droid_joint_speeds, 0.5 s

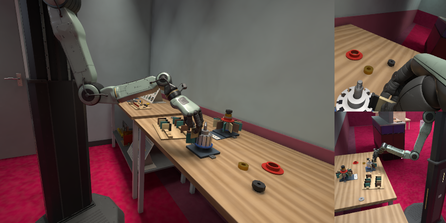R joints -45 10 100 -28 -72 65, 555 363 127, 17 30 -94, 96 -26 9, 0, tips 20 46 148, 31 65 150, 8 65 150, -13 51 67. Torso joints 768. Base. Camera 923 -235 372, -66 71 -24, 73 69 6

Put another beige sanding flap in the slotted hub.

[0.00, -0.02, -0.10, -0.02, 0.10, 0.06, 1.00, 0.000, 0.000, 0.000, 0.000, 0.000, 0.000, 0.000, 0.000, 0.000, 0.000, 0.000, 0.000, 0.000, 0.000, 0.000, 0.000]
